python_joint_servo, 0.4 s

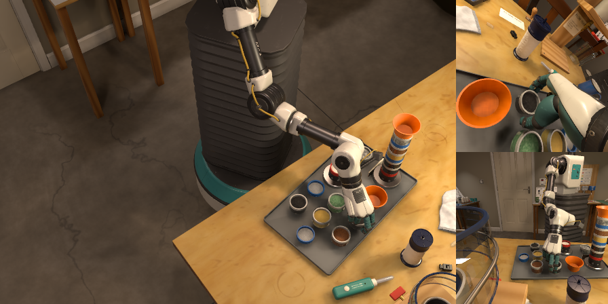R joints 24 22 66 -3 -60 41, 537 -482 782, 0 0 -100, 72 -69 0, 67, tips 15 6 124, 24 88 126, 6 88 125, -10 40 66, -22 39 59. Torso joints 367. Base. Camera 524 -1347 2257, -25 52 -82, 92 39 -3
arm.servo_j([0.414, 0.382, 1.148, -0.058, -1.048, 0.718])
arm.gripper.move(0.067)
arm.move_thumb(0.015, 0.006, 0.124)
arm.move_index(0.024, 0.088, 0.126)
arm.move_middle(0.006, 0.088, 0.125)
arm.move_ring(-0.010, 0.040, 0.066)
arm.move_little(-0.022, 0.039, 0.059)
torso.move(0.367)
base.move(0.000, 0.000, 0.000)

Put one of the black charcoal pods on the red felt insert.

arm.servo_j([0.414, 0.382, 1.146, -0.059, -1.045, 0.719])
arm.gripper.move(0.044)
arm.move_thumb(0.015, 0.018, 0.124)
arm.move_index(0.024, 0.077, 0.126)
arm.move_middle(0.006, 0.076, 0.125)
arm.move_ring(-0.010, 0.040, 0.065)
arm.move_little(-0.021, 0.039, 0.059)
base.move(0.000, 0.000, 0.001)
